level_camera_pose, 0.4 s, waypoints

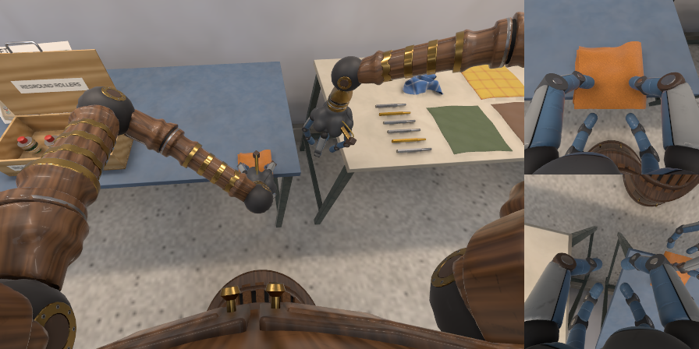R 216 644 513, 0 100 0, -89 0 45, 55, tips 0 -37 179, 37 0 179, 0 37 179, -37 0 179. L -21 788 457, -4 74 67, 68 -47 56, 92, tips 0 56 179, 56 0 179, 0 -56 179, -56 0 179. Base. Camera 793, 0 86 52, 100 0 0
R554661378500600500411500545055t500500500i500500500m500500500r500500500 L495697364496574567568453556092t500500500i500500500m500500500r500500500 B500500500

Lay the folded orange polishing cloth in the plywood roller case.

Rm500499500r501500500 L494697371496574567567453557092t500499500i499500500m500501500r501500500
